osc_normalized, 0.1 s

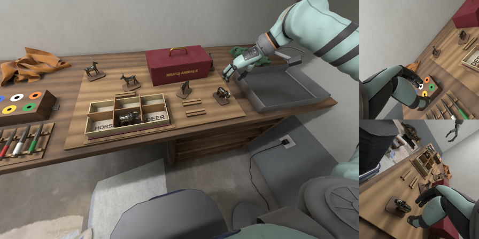R 508 -326 119, 15 -14 -98, 15 98 -12, 32, tips 13 17 104, 18 62 105, 4 62 105. L 469 357 219, 2 5 -100, -100 -1 -2, 33, tips 13 -17 105, 18 -62 106, 4 -62 105. Base. Camera 198 -21 400, 52 -18 -84, -24 -97 6

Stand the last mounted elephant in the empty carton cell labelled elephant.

[0.013, 0.024, -0.036, -0.011, -0.017, 0.105, 0.20, 0.000, 0.000, 0.000, 0.000, 0.000, 0.000, 0.000, 0.000, 0.000, 0.003, 0.092, 0.044, -0.027, 0.012, 0.001, 0.19, 0.000, 0.000, 0.000, 0.000, 0.000, 0.000, 0.000, 0.000, 0.000, 0.000, 0.000, 0.000]
